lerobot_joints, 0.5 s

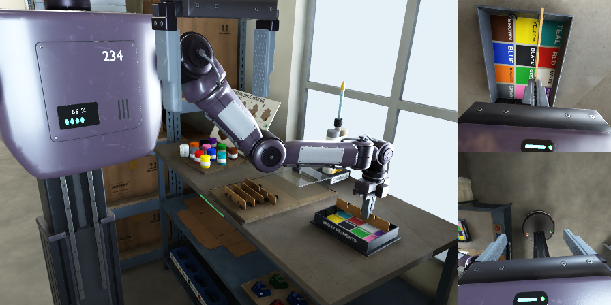R joints 164 -4 -137 89 -30 74 -166, 443 28 540, 0 0 -100, 0 -100 0, 110. L joints 18 33 60 51 9 -88 99, 295 735 61, 0 -1 -100, 11 99 -1, 2. Torso joints 814. Base. Camera 730 -206 608, -71 61 -35, 65 76 1
{"right_j1.pos": 164.2, "right_j2.pos": -4.3, "right_j3.pos": -137.1, "right_j4.pos": 89.1, "right_j5.pos": -29.6, "right_j6.pos": 74.4, "right_j7.pos": -166.2, "right_grip.pos": 100, "left_j1.pos": 17.8, "left_j2.pos": 32.9, "left_j3.pos": 60.3, "left_j4.pos": 50.9, "left_j5.pos": 9.5, "left_j6.pos": -88.0, "left_j7.pos": 98.7, "left_grip.pos": 2, "t1.pos": 814.4, "forward.pos": 0.0, "left.pos": 0.0, "turn_left.pos": 0.0}

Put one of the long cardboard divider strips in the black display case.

{"right_j1.pos": 164.2, "right_j2.pos": -4.3, "right_j3.pos": -137.1, "right_j4.pos": 89.0, "right_j5.pos": -29.6, "right_j6.pos": 74.4, "right_j7.pos": -166.2, "right_grip.pos": 100, "left_j1.pos": 18.2, "left_j2.pos": 33.1, "left_j3.pos": 60.5, "left_j4.pos": 48.3, "left_j5.pos": 9.4, "left_j6.pos": -85.6, "left_j7.pos": 98.6, "left_grip.pos": 0, "t1.pos": 814.4, "forward.pos": -0.2, "left.pos": 0.2, "turn_left.pos": 0.0}
